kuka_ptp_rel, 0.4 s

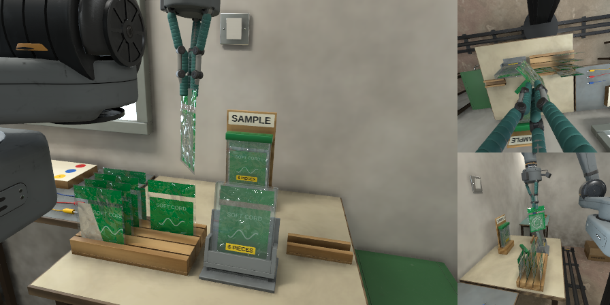R joints 62 -59 12 103 -24 85 -62, 420 -151 1160, -11 1 -99, -55 83 7, 7. Torso joints 869. Camera -135 -344 1233, 93 19 -32, 21 -98 2

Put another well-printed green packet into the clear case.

PTP_REL {A1 -0.75, A2 6.63, A3 5.66, A4 -7.42, A5 -3.69, A6 5.67, A7 33.54}
GRIP(0.0)
